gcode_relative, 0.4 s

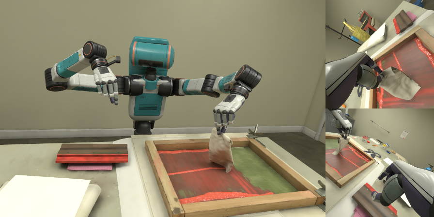R 582 -241 205, 17 21 -96, 96 17 20, 21, tips 15 20 122, 15 75 123, 6 36 87, -9 31 78, -18 33 70. L 768 128 159, 21 3 -98, -34 94 -4, 0, tips 16 -46 120, 17 -60 122, 7 -33 71, -8 -28 64, -17 -31 56. Camera 1465 -304 504, -90 26 -34, 25 96 10

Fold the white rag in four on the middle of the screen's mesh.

T1 G91 G1 X0.3 Y0.0 Z-0.2 A0.0 B0.0 C0.0 S20.7
T2 G91 G1 X13.5 Y-37.7 Z-25.9 A-5.1 B-1.8 C0.1 S0.0
